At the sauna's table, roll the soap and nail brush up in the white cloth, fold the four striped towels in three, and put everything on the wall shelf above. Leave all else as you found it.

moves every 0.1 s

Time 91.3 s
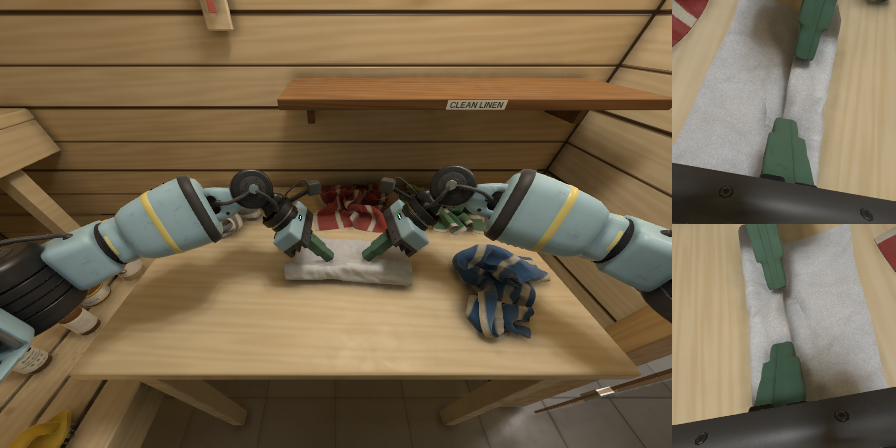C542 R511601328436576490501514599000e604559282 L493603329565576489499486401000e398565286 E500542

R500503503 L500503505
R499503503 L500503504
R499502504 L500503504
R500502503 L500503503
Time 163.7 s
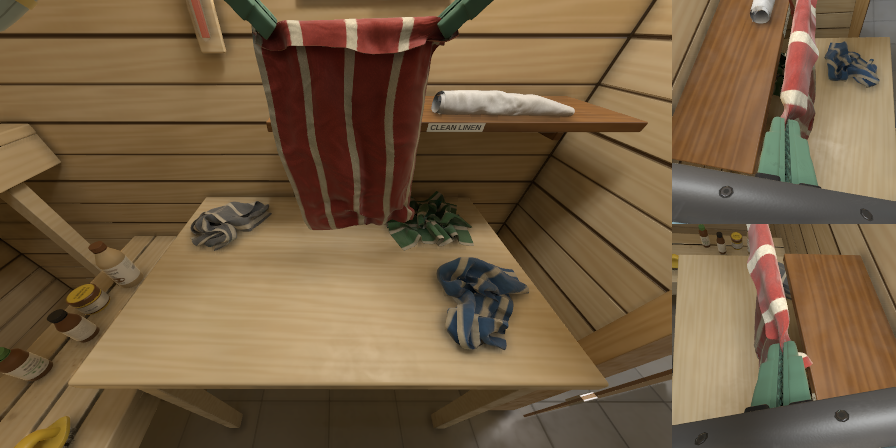C542 R529507344434570525501467594002e597519282 L475507344567570525499534406002e403521286 E500542

hold
hold
hold
hold
R495503503 L494502503
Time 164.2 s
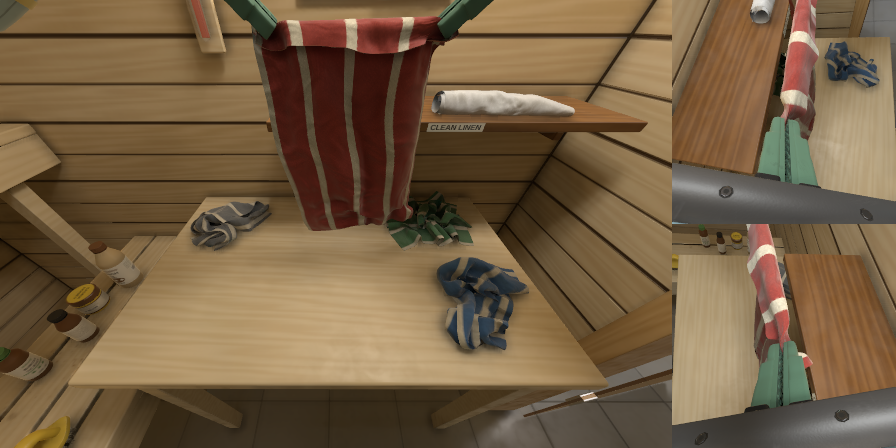C542 R528507344434570525501467594002e597519282 L475507344567570525499534406002e403521287 E500542

R489507506499500500500 L487506507499500500500
R482513509498500500500e491500505 L479512510498500500500
R478516509498500500500e489502507 L476516510497500500500
R478517507498500500500e490506507 L476518508497500500500
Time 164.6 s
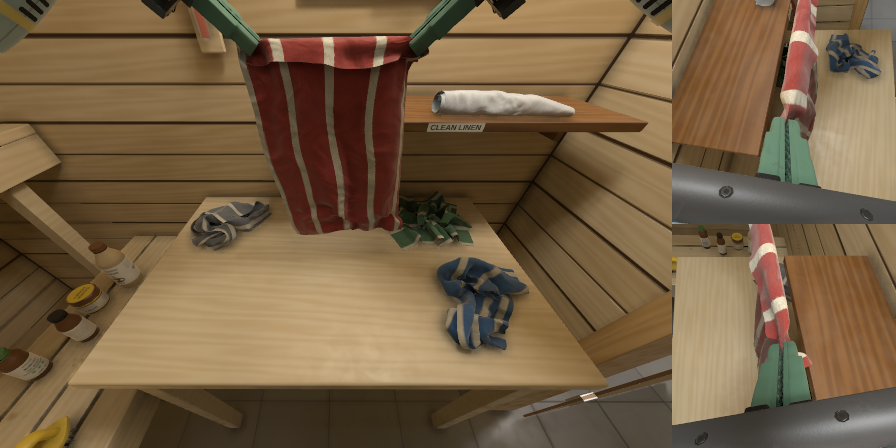C542 R520513347434571523501469595002e593520284 L467513348567571522499530405002e401524286 E500542

R481518505497500501500 L479518505497500500500
R486519503497500501500 L483519503497500500500
R489520502497500500500 L487520501497500500500
R493521499498500500500 L491521499498500500500
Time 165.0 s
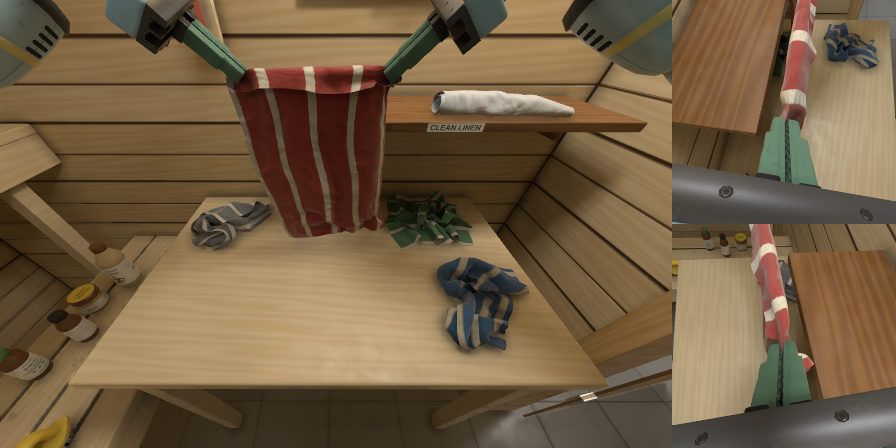C542 R514521348433572520500474596002e591524287 L460521349567572519499526404002e396529286 E500542

R496523496498500500500 L494521496498500500500
R498524492497500500500 L496523492497500500500
R499524488497500500500 L497525488497500500500
R499524484497500500500 L497525484497500500500
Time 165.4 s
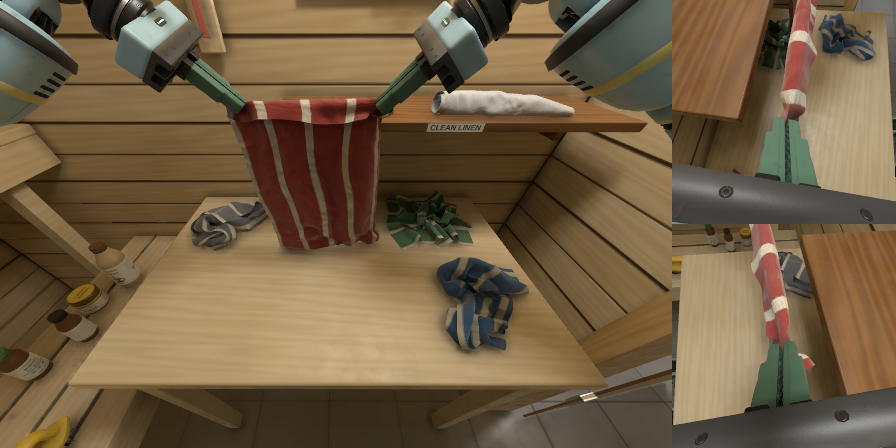C542 R512532344433572517501477597002e595530287 L458532345567572517499523403002e390536284 E500542

R500523482497500500500 L498523482497500500500
R501521482497500500500 L499520481496500500500
R502518481496500500500 L500518481496500500500
R502517479495500500500 L500517479496500500500e485508489
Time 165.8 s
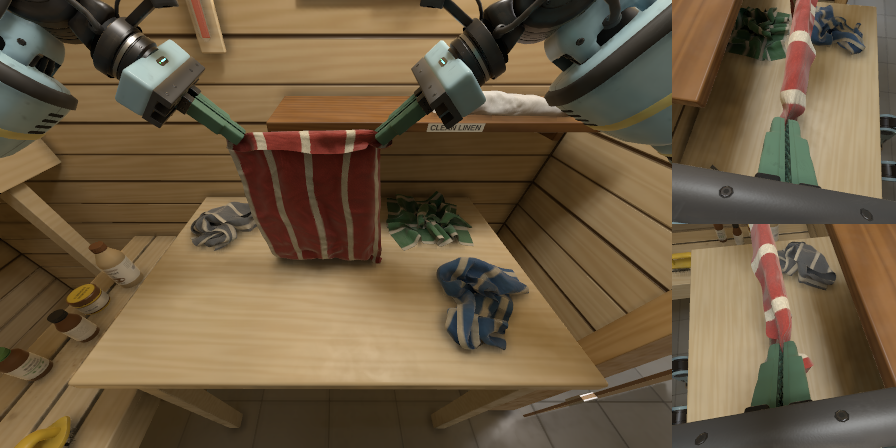C542 R512540336433573513501482598002e601536285 L458540337567573513499518402002e383543280 E500542

R501516477495500499500 L499517477495500500500
R501516476496500499500 L499516476495500500500
R501516475495500500500 L500516475495501500500
R501515475495500500500 L500514475495501500500
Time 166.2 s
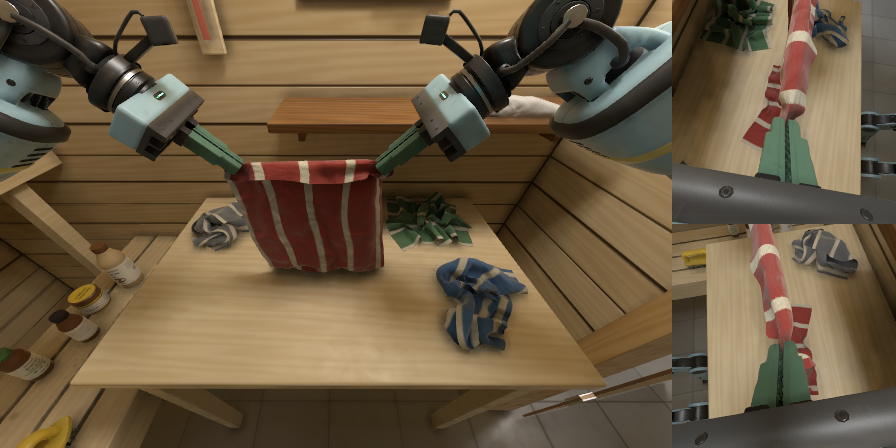C542 R512548326433574509501489599002e606540282 L458548327567574508499511401002e377547276 E500542

R501515475495500500500 L499514475495500500500
R501515474495500500500 L499514474495500500500
R501515475495500500500 L500515474495500500500
R501514475494500500500e512503491 L500514475494500500500
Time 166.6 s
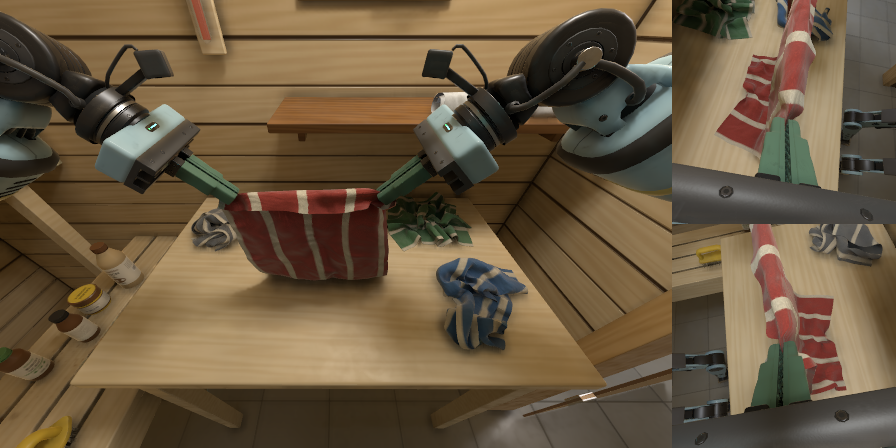C542 R512554316433574504501496600002e611543279 L458554316567574503499504400002e372551270 E500542

R501514475493500500500 L500514475493500500500
R501514475494499500500 L499514475493500500500
R501514475494499500500 L500514475494501500500e490502488
R501514475493500499500 L500514475494501500500
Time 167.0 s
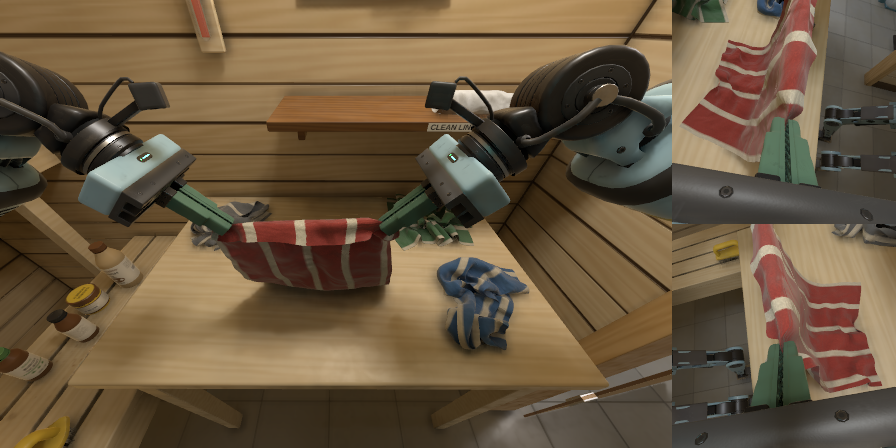C542 R512559305433574496501505600002e615544276 L458559305567574495499495400002e368553265 E500542

R501514475493500499500 L499513475493500500500
R500513475494500500500 L499513475493500500500
R500514475494500500500 L500513474493500500500
R501513474494500500500 L500513474494500501500
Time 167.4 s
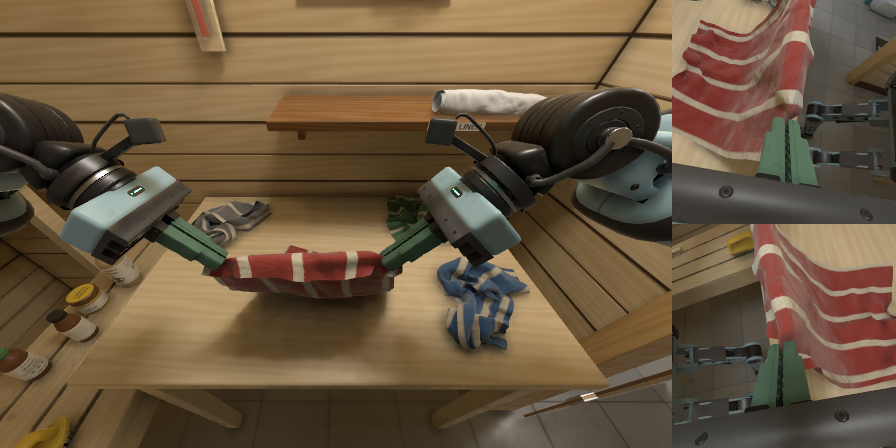C542 R512565294433573490501514599002e617547273 L458565294567573489500485401002e364554260 E500542

R501513474493500500500 L500513475494500501500
R500513475493500500500e506502493 L500513475494500500500
R500513476494499500500 L499513476494501500500
R500510480496499500500 L499510480495501500500
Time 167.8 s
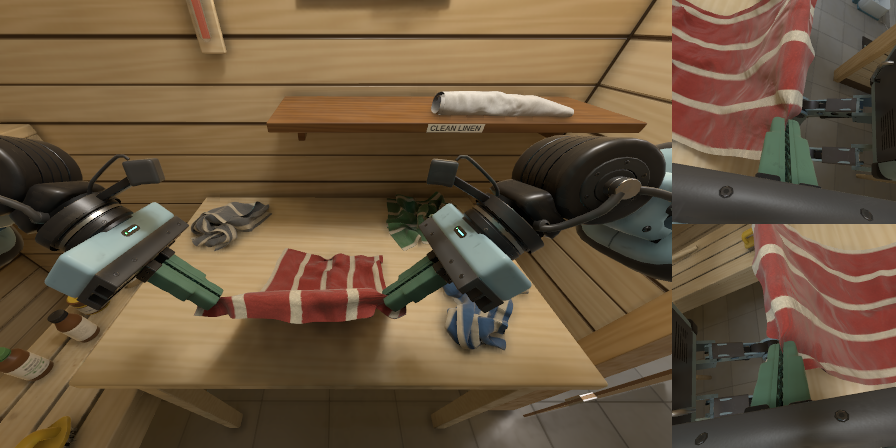C542 R512571283433572483500523597002e620550270 L458571284567572482499477403002e361556254 E500542

R500508486496500500500 L500507485496500500500
R500503493 L500503492
L499501498499500500500
hold
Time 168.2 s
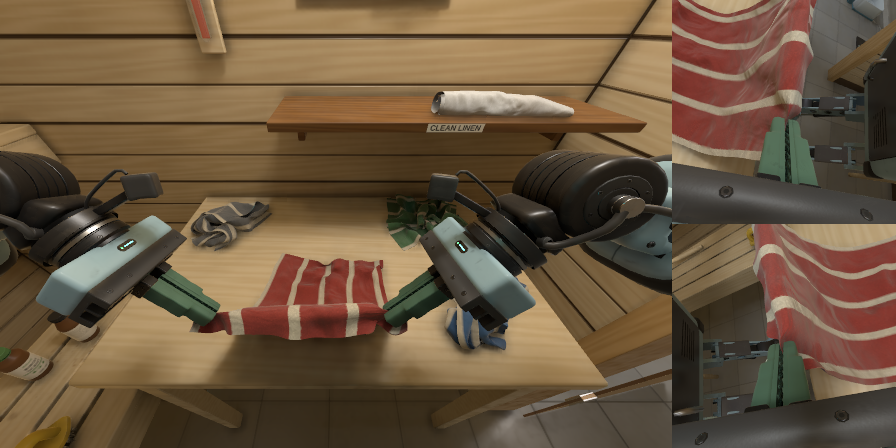C542 R512572281433572481501526597002e621551269 L458572281567572480499474403002e359557252 E500542

hold
L500500500
R501500500
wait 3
R500500494499500500500 L500500494499500500500
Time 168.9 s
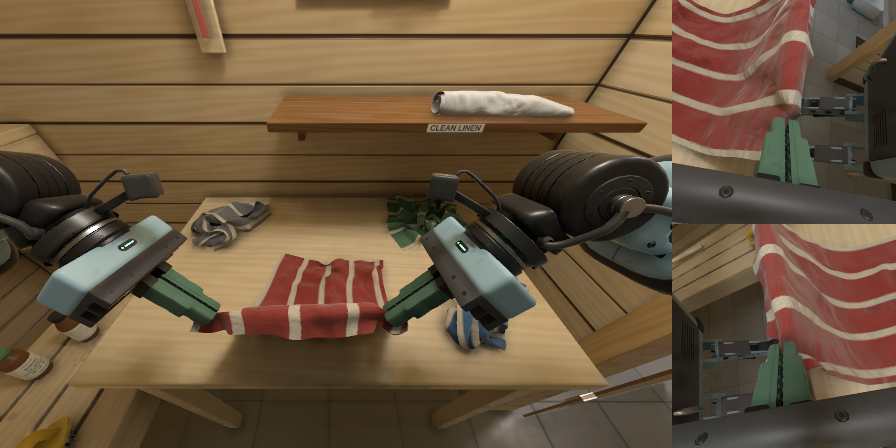C542 R512572280433572481501526597002e621551269 L458572281567572480499474403002e359557252 E500542

R500500488 L500500488498500500500
R501500483498500500500 L499500482497500500500
R501500481496500499500 L500500479497500500500
R500501484496500499500 L500501483496500500500
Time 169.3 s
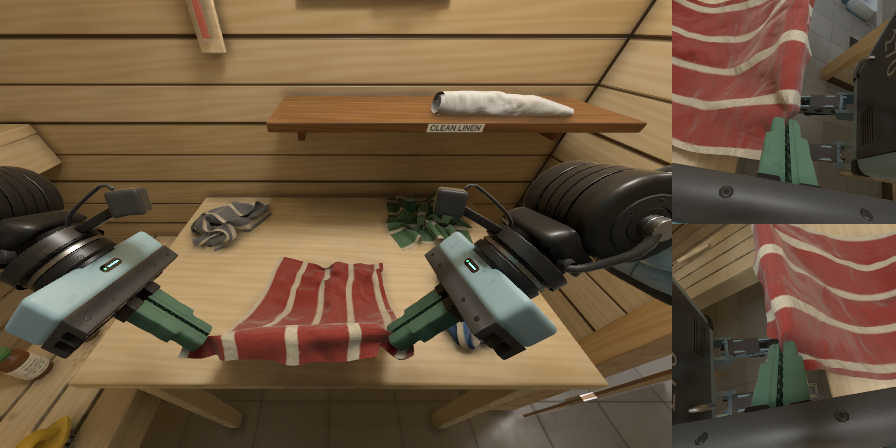C542 R512573273433571479501530596002e622551268 L458572273567571478499471404002e358556249 E500542

R500503489496500500500 L499503489496500500500
R501510493496500500500 L499510493496500500500
R501517494496499500500 L500518495496500500500
R500522496497499500500 L500523497496500500500
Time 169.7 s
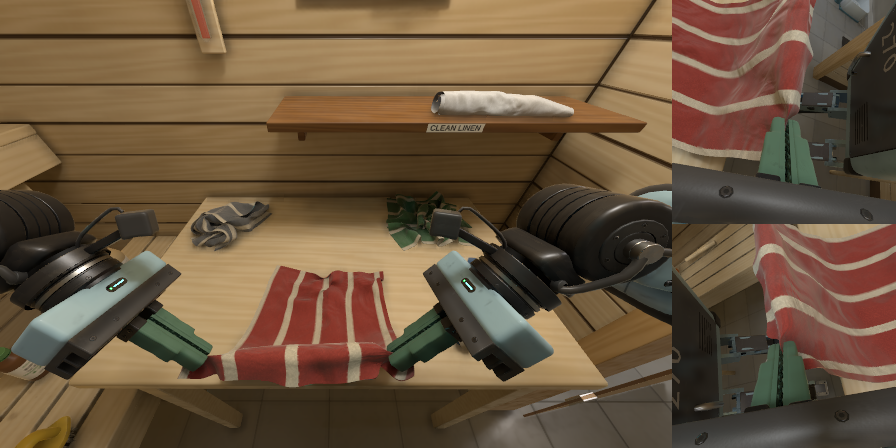C542 R512578270433570474500535594002e623553267 L458578270567569473499465406002e357557246 E500542

R500525498497500500500 L499524498497500501500
R500524500496500500500 L499523500497500501500
R501521502496500499500e500508499 L500521501496501501500
R501520504496500499500e499506500 L500520504496501501500
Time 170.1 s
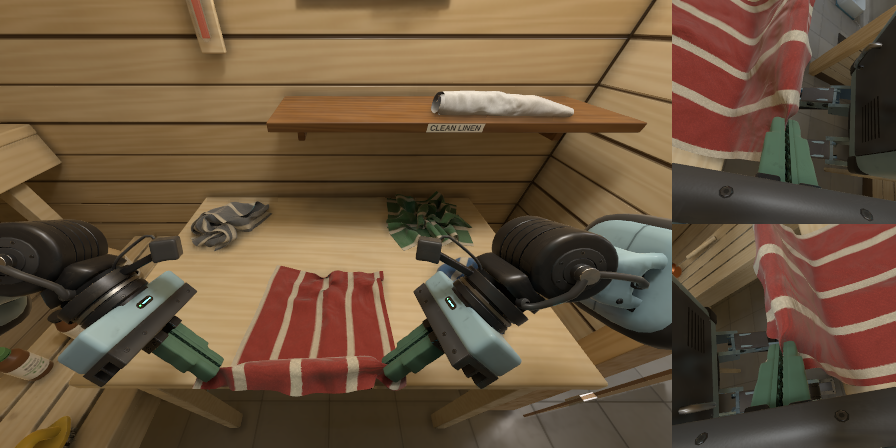C542 R512588270434569471501540592002e623558266 L458588270566568469499460408002e357561246 E500542

R500520506496500499500 L499520506497500501500
R500518507497500499500 L499519507497500501500e504506505
R501516508497499499500 L500516508496501501500e505506508
R501514511496499498500 L500514511496501502500e506506511
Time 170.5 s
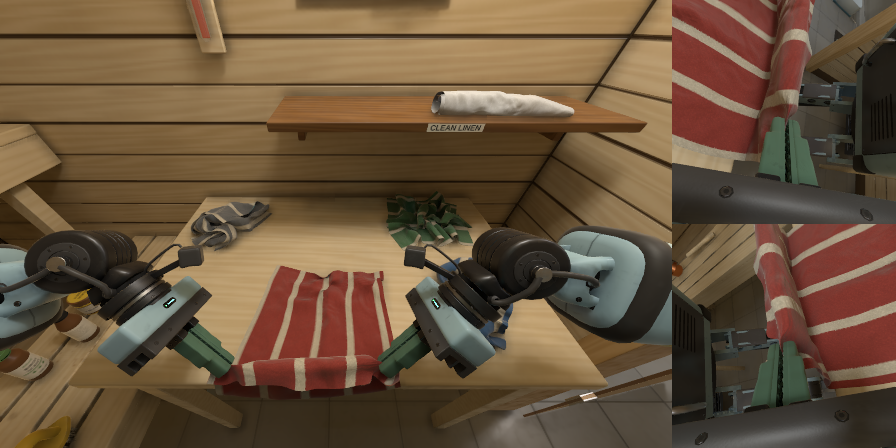C542 R512595273435568466500545590002e622562267 L458595273565567465499455411002e359564248 E500542

R500512514496499498500 L500513514497501502500
R500511516496499498500 L500511516497501502500
R500510517497499498500 L500510517496501502500
R500511518497499498500 L500510518496501502500
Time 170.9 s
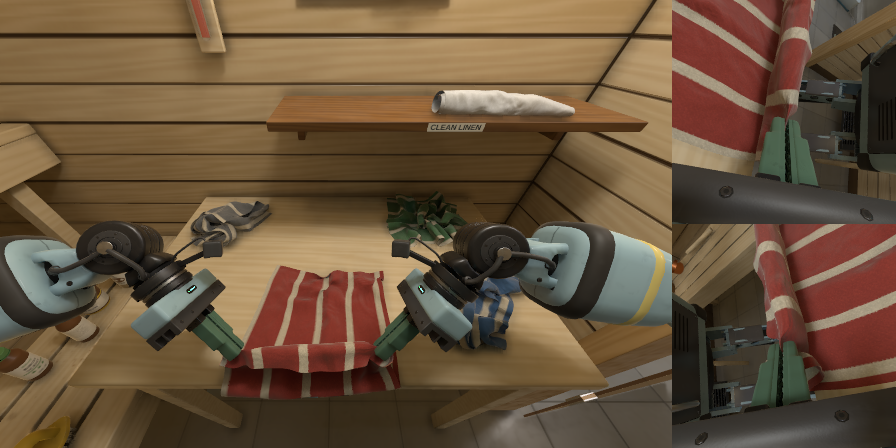C542 R512600280437568462500549587002e618564270 L458600280562567460499450413002e362567254 E500542

R501511517496499498500 L500511518497501502500
R501512516496499498500 L500512516497501503500
R500513515497499498500 L500513515497501502500
R500514514497499498500 L500514514497501502500
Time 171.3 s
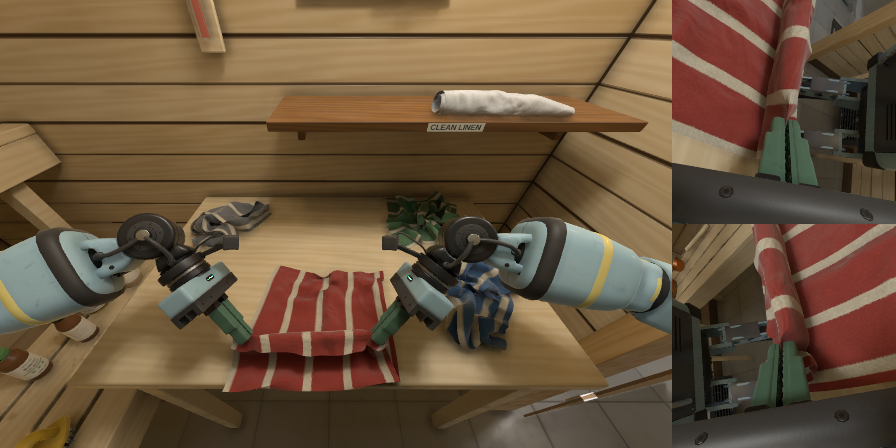C542 R512605287440568457500554584002e614567274 L458605287560567456499446416002e367570260 E500542

R500514513497499499500 L500515513497501502500
R500515512498500499500 L500515512498500501500
R500516511498500499500 L500516510498500501500
R501514508 L500514507
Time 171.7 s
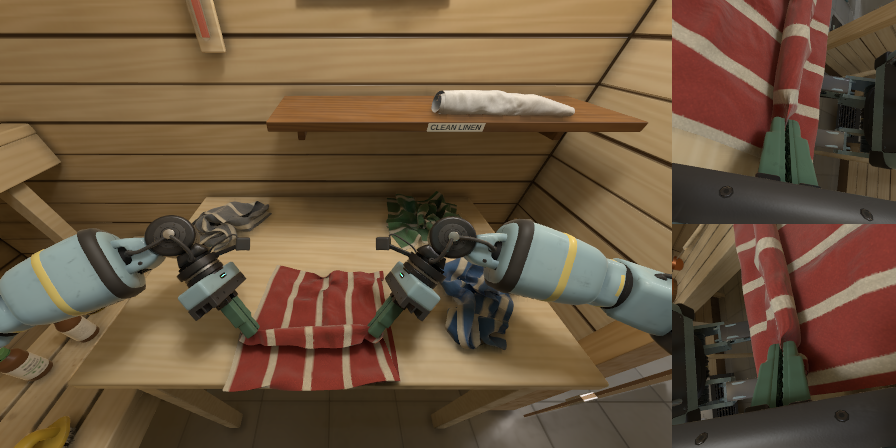C542 R512612292441567454501557582002e610570276 L458612292558567453499443418002e371574263 E500542

R500510505499500500500 L500510505499500500500
R500505502 L500505503
hold
hold
hold
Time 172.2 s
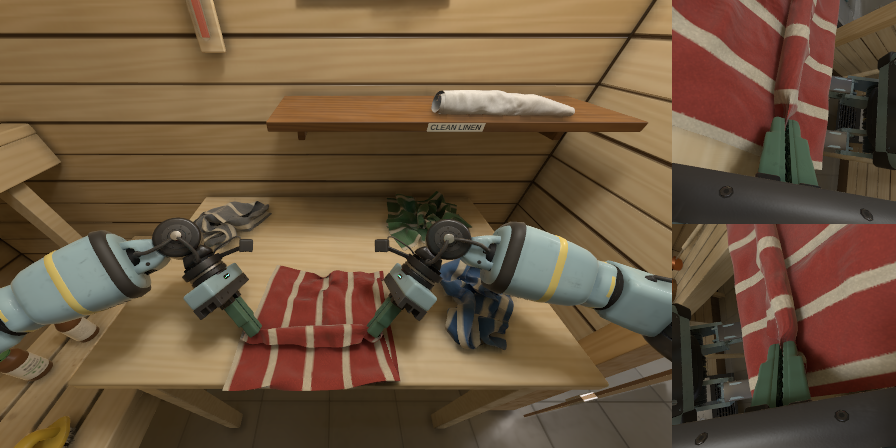C542 R512614293441567454501557582002e609572276 L458614293558566453499443418002e372575264 E500542

R500501501501500500500 L500501500501500500500
R500502501503500500500e501496500 L500502500503500500500
R500502501505500500500 L499502501506500500500
R500502501507500500500 L499502501507500500500
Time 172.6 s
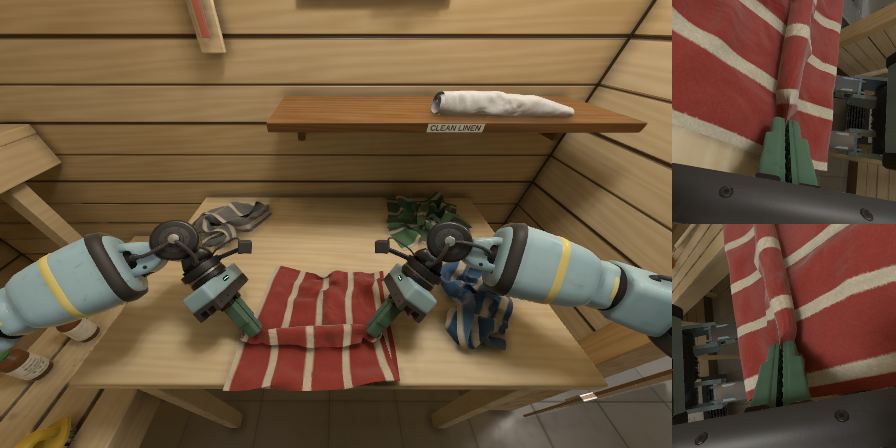C542 R512615293441569458501552585002e610571276 L458615293558569457499448415002e371575263 E500542

R500503501508500500500 L500503501508500500500
R500503501507500500500 L500503501508500500500
R500503501506500500500 L500502502506500500500
R500502501505500500500 L500502501504500500500
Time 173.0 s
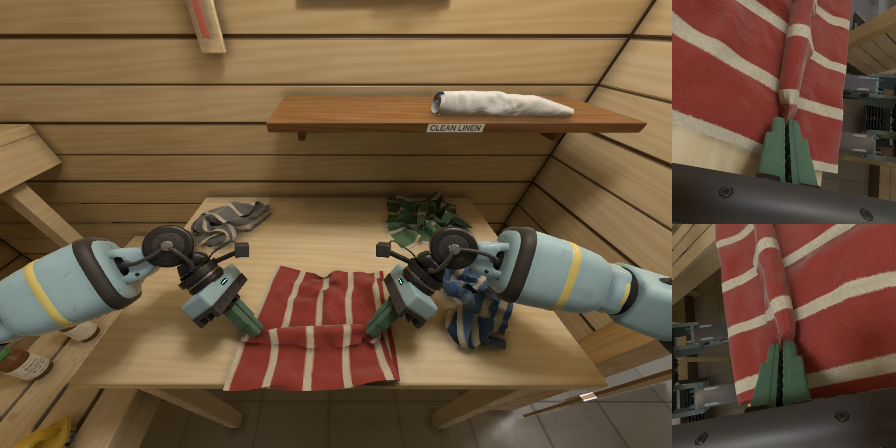C542 R512616294441573465500544590002e611570275 L458616294558573464499456410002e370574261 E500542

hold
R501502500
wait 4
L500501500
R500501500
hold
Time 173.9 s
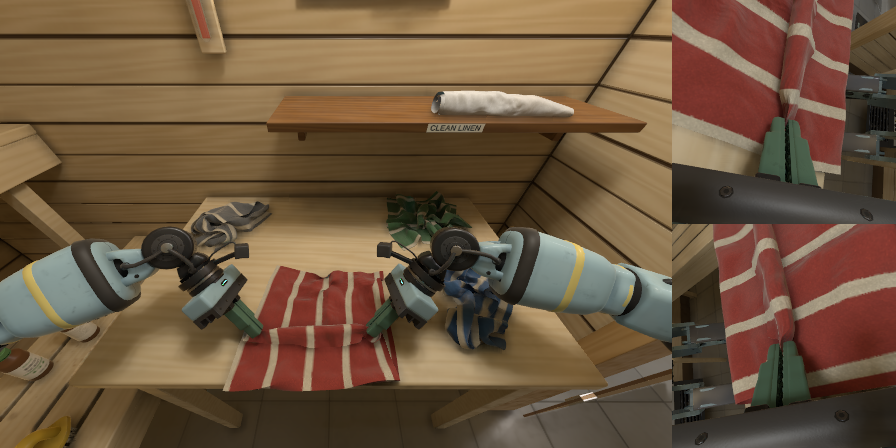C542 R512616294441573466500542591002e612570275 L458617294559573465499457410002e369574261 E500542

L499501500
R500502499
L500502500
R500501499 L500501500
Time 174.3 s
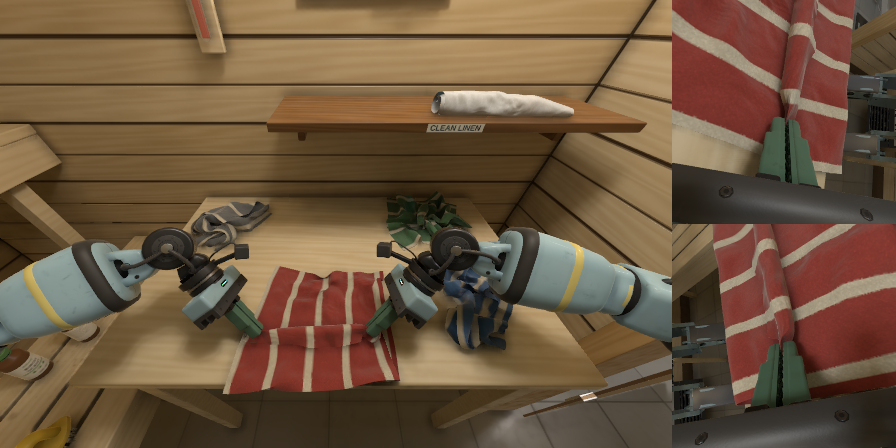C542 R512616294441573466500542591002e612570275 L458617294559573465499457410002e369575261 E500542

hold
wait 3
L500501501
hold
L500502500
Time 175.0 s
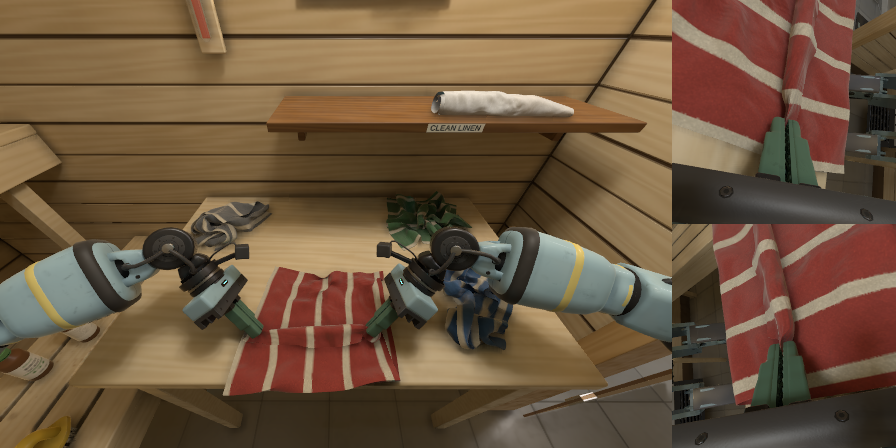C542 R512616294441573466500542591002e612570275 L458617294559573465499457410002e369575261 E500542

hold
L500501500
L500501500
hold
L500501500
L500502500
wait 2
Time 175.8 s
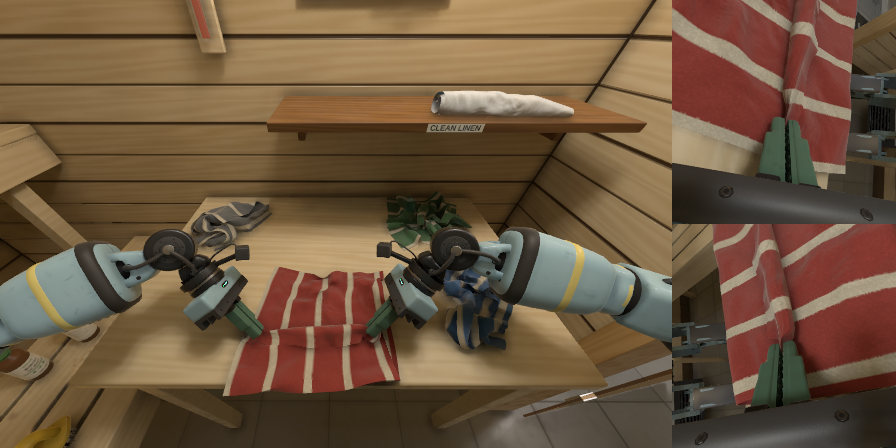C542 R512616294441573466500542591002e612570275 L458618294559573465499457410002e369575261 E500542

R500502498 L500501499
R500501496 L500501497
R501501495 L500501496
R501500496 L500501495
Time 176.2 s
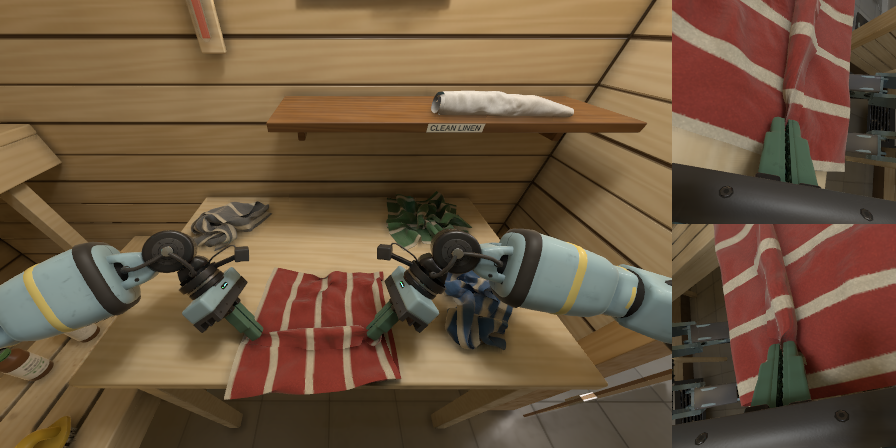C542 R512616292441573466500542591002e612570274 L458618293559573465499457409002e369575260 E500542

R500500496 L500501495
R500499495 L499501495
R500499494 L499501496
R500500494 L500501496
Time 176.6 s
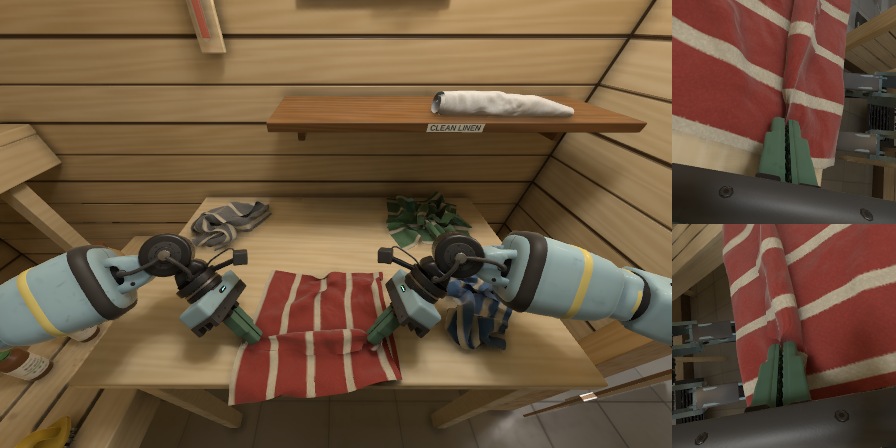C542 R512616290441573466500542591002e613570274 L458618291559573465499457410002e368575259 E500542

R500501494 L500501495
R500501494 L500501495
R500500493 L500501495
R500499494 L500501495
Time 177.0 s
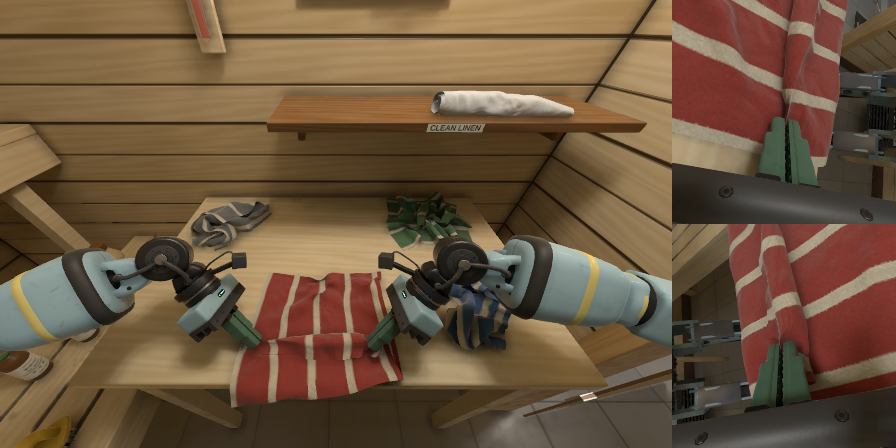C542 R512616287441573466500542591002e614570273 L458618289559573465499457410002e368575258 E500542

R500499496
L499501498
hold
hold
hold
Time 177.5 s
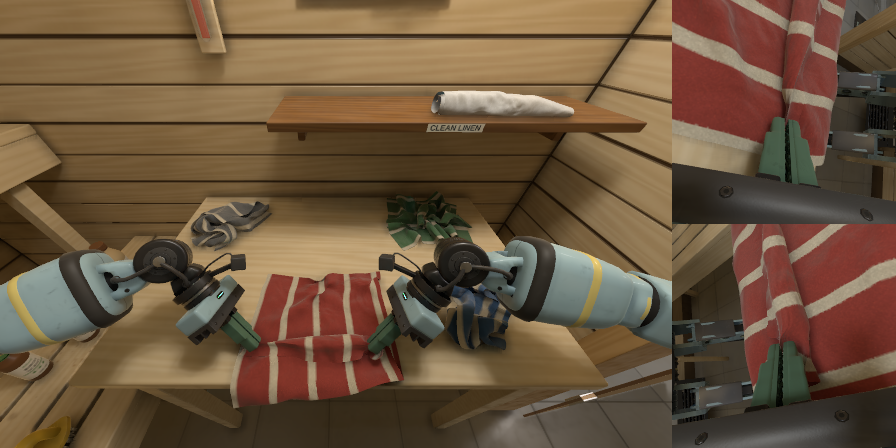C542 R512616287441573466500542591002e614570272 L458618288559573465499457410002e367575258 E500542

R500500503
R500500505 L500500501
R500499508 L500499501
R500499510 L500499501501499501500
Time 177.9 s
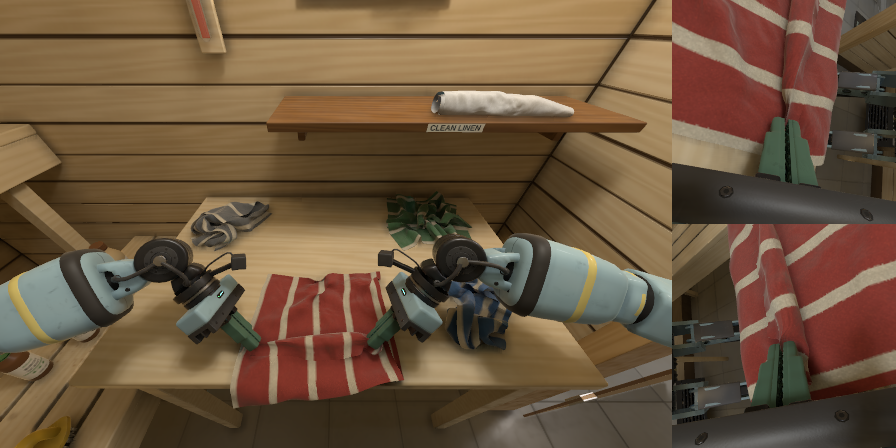C542 R512615289441573466500543591002e613570273 L458618289558573465499457410002e367575258 E500542

R500499511 L499498501
R500499511500501500500 L499497502
R500500510
R500500507 L500499501
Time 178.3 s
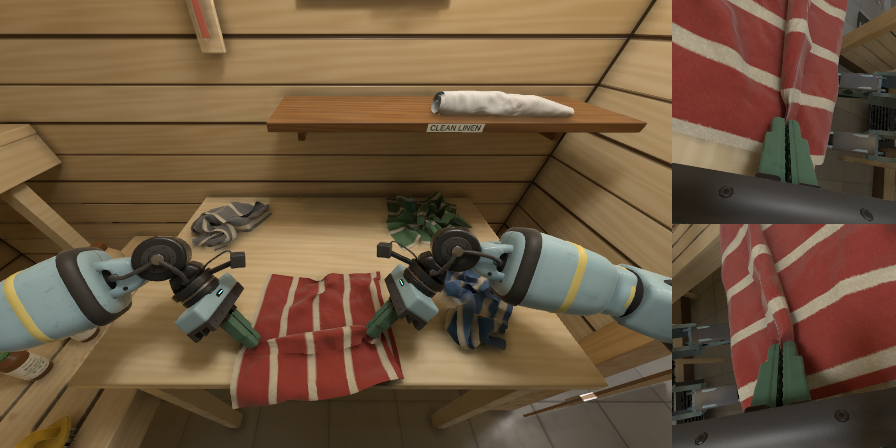C542 R512615294441573466501543590002e612570274 L458617289558574466500458409002e367574258 E500542

R501500503501500499500
hold
R500500500
hold
R500500501500500500510 L500500500500500500510
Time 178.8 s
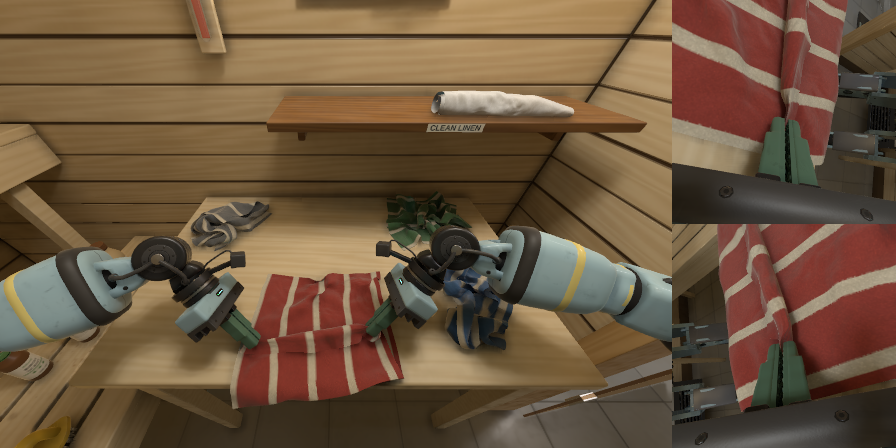C542 R512615294441574467501542591002e612570275 L458617289558574466500458409002e367574258 E500542

R501500501502500500505 L500500500502500500505
R500500501505500500500 L500500501505500500508
R500500502508500500505 L500500502508501500500
R500501502510500500512 L500500503511501500512
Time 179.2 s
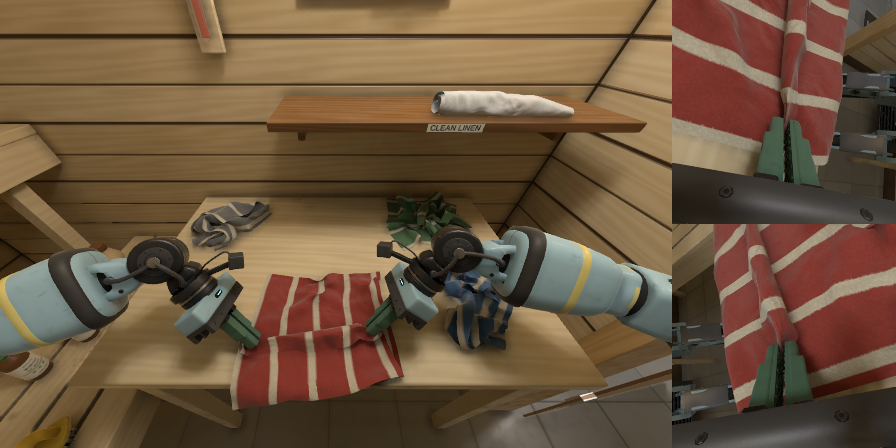C542 R512615295441576472501536593005e613569274 L458617290558576471500464407004e366574257 E500542

R500501503511500500500 L500500503512500500500
R500501503512500500506 L500499502511500500519
R500500503512500500500 L500499502511500499500
R500500503511499500504 L501500503511500499514
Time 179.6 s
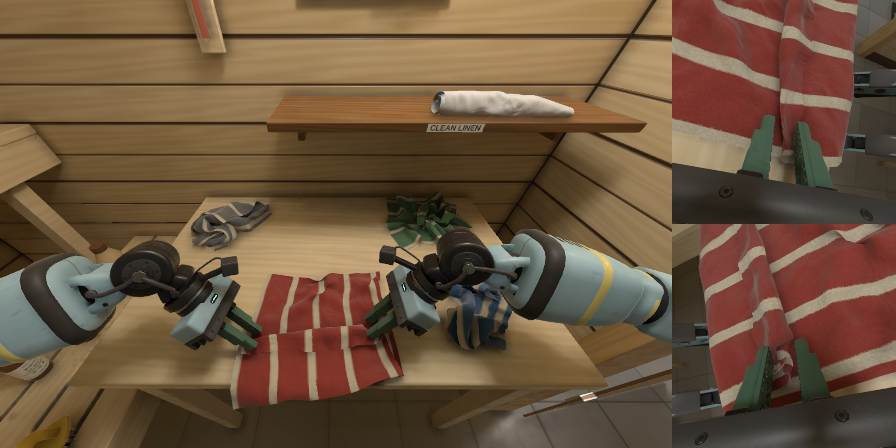C542 R512616296441579485501519598023e615568272 L458616291558580484499481402023e364572254 E500542

R500500502509499500500 L500500503509500500500
R500500501506500500500 L500499502506500500500
R500500501503500500500 L500499501503500500500
L500500500
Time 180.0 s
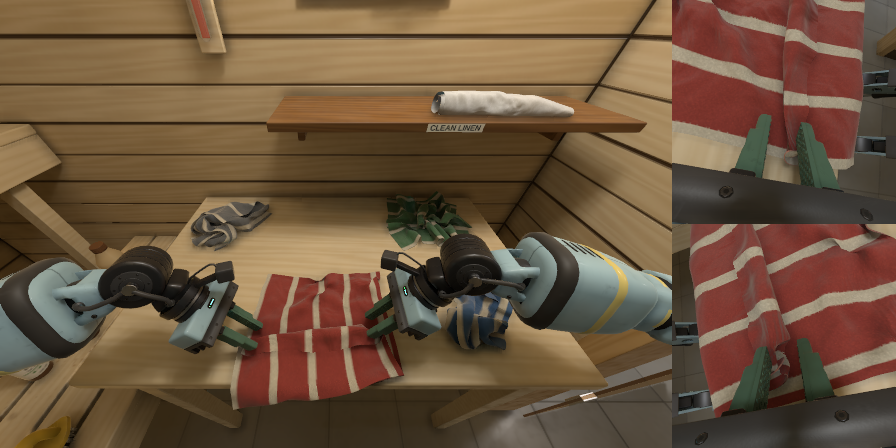C542 R512616296441580492500509600027e616568272 L458616292559581492499491400026e363572252 E500542

hold
hold
R500501503501501500500 L500501503501500500500
R500502506 L500501507502500500500
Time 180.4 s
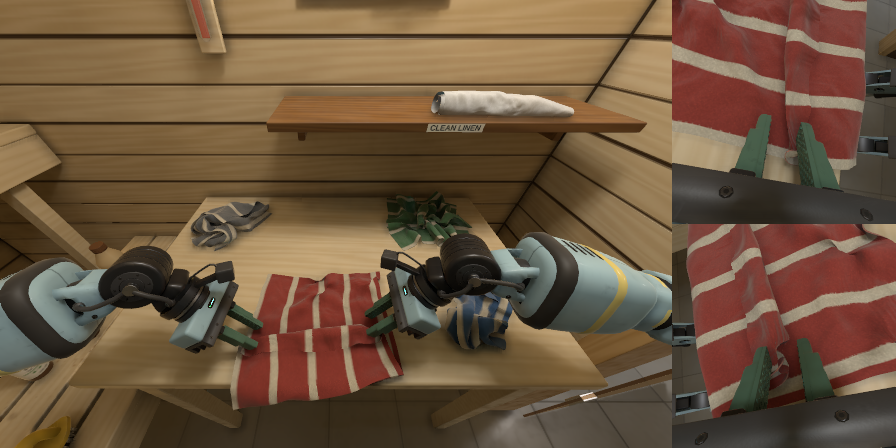C542 R512616297441581494501508600027e616568272 L458617293559581493499492400026e363572252 E500542

R500503509502500500500 L500501510502500500500
R501502512503500500500e498497503 L500501512502500500500
R501501513503500500500 L500501512503500500500
R501501512503500500500 L500500512503500500500
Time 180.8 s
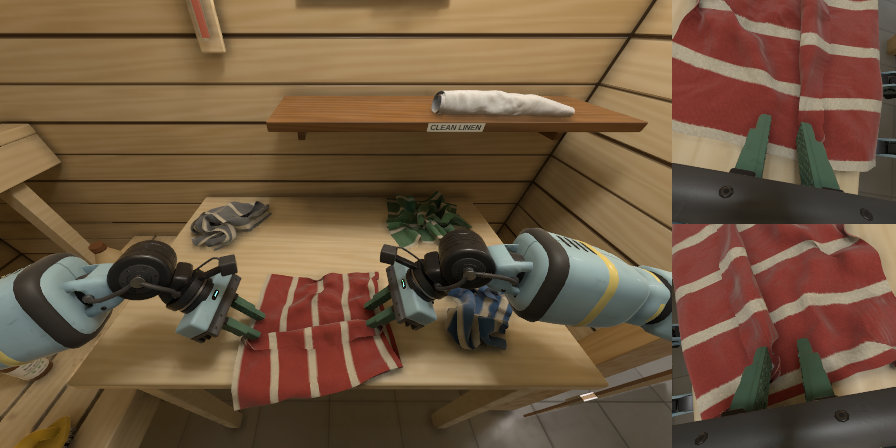C542 R512616302441581497501505600027e615567272 L458617297559581496499496400026e364572254 E500542

R500501510503500500500 L500500511503500500500
R500501509503501500500 L500500510503500500500
R500500508 L500500508503500500500
R500499507502500500500 L500499507502500499500
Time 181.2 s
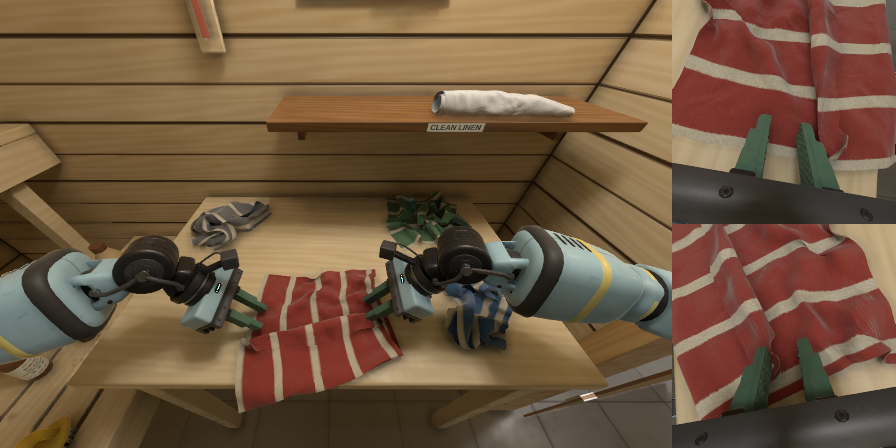C542 R512617306441581500501501600027e614567273 L458617301559581499499500400026e365573255 E500542

R500497507502500501500 L500497506
R500494506501500502500 L500494505500500499500
R500491505 L500491504500500498500
R500489504500500501500 L500489504
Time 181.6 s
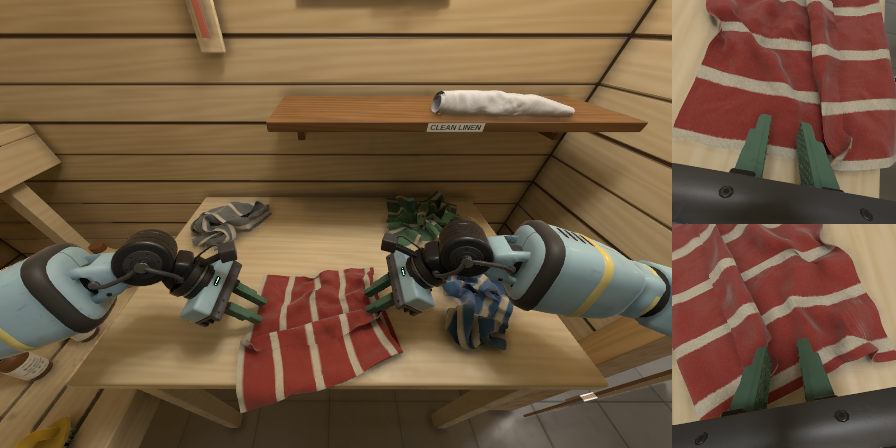C542 R512614308439580501501500600027e614567273 L458614304561580499499500400026e365572255 E500542

R500490502500500501500 L500490503501500499500
R501493501500500501500 L500492502500500499500
R500496500500500501500 L500496501500500499500
L500499500
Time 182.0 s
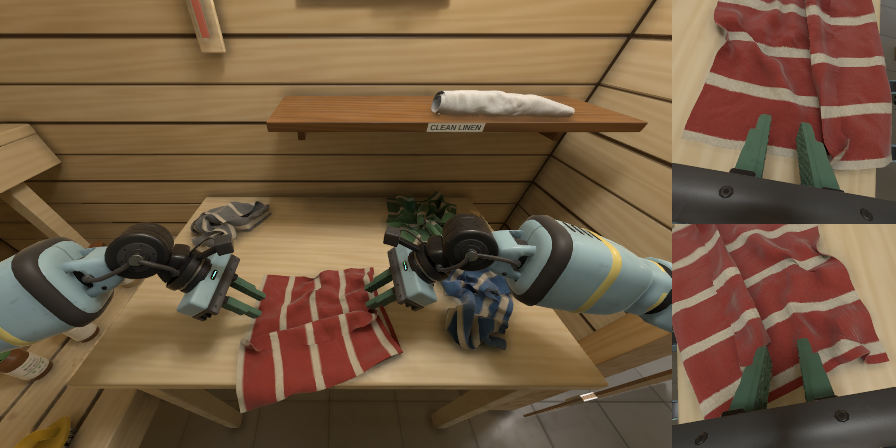C542 R512611309438579501501500600027e615566273 L458611304562579500499500400026e365572256 E500542

R500500500
hold
R500500501 L500500501
R501499504500500501500 L499499504e500497502
R501498508 L499499508500500498503e501497503
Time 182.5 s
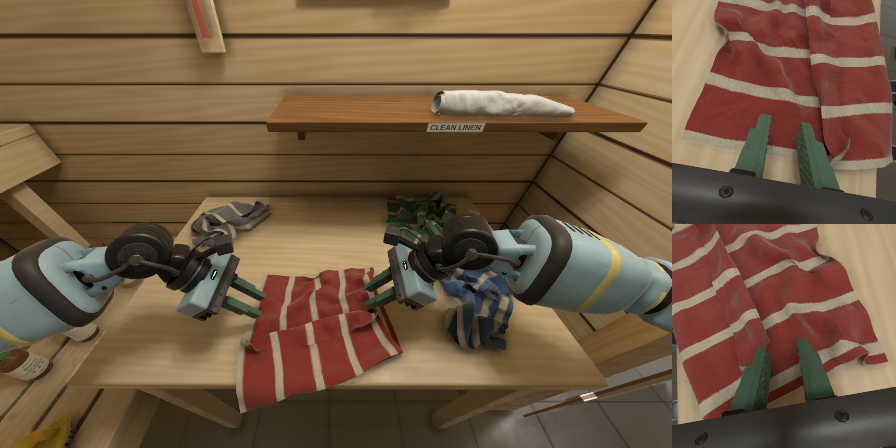C542 R512611310438578501501500600027e615566273 L458611305562579500499501400026e365571256 E500542

R501498513500500502500 L498499513500500497500
R500498517500500503503 L498498518500500497500
R501499519500500504500 L498498519499500497500
R501499519500499503500 L499499518499500497500
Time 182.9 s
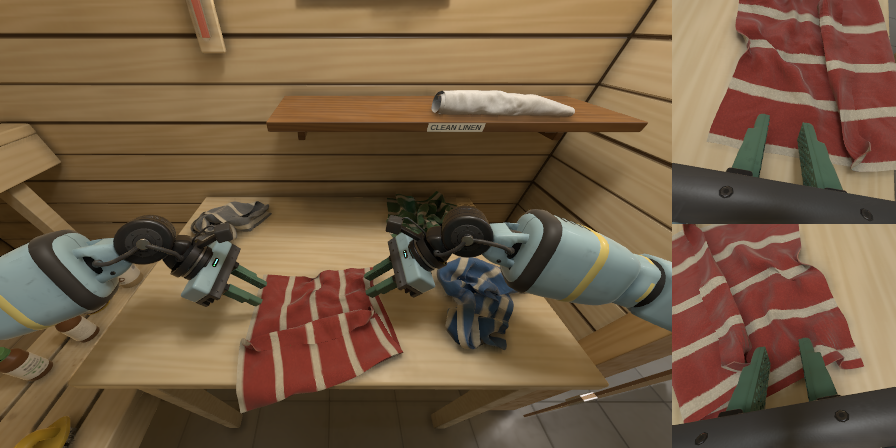C542 R513610316435576501501500600030e613567274 L457610312565576499499500400029e366572258 E500542

R500500518500499502500 L500501518500500498500
R500501518500500501500 L500502518
R500503518 L500504518500500499500
R500505518 L500506517
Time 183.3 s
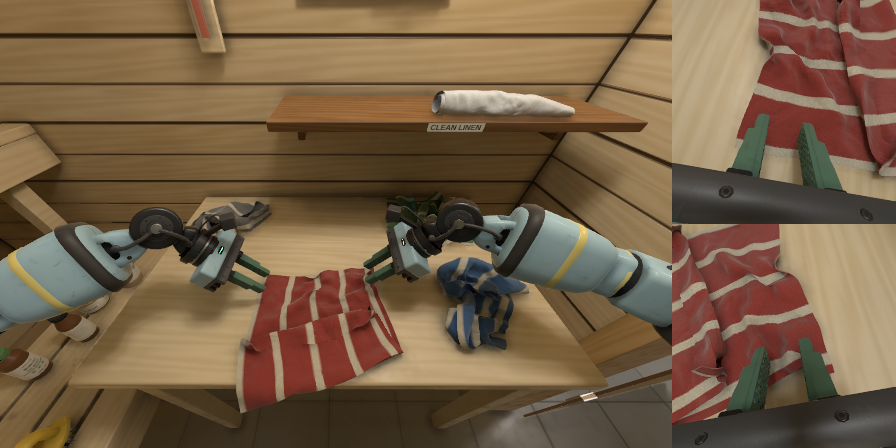C542 R513611324433575500500500600030e610568276 L457611319567574499499499400029e370574262 E500542

R500505515 L500506513
R500504510499500500500e495499504 L500504509
R500503505 L500502505
L500501502
